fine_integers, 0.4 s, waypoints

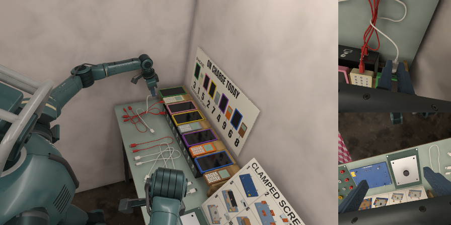R 362 -206 268, 0 0 -100, 0 100 0, 110. L 564 537 107, 23 0 -97, 2 100 0, 11. Base. Camera 257 -405 866, 30 68 -67, 94 -33 9
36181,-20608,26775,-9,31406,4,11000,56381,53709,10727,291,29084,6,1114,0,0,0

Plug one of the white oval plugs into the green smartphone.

36192,-20630,26758,-6,31412,9,11000,57488,53924,10001,-149,29098,58,19,-16,-18,2
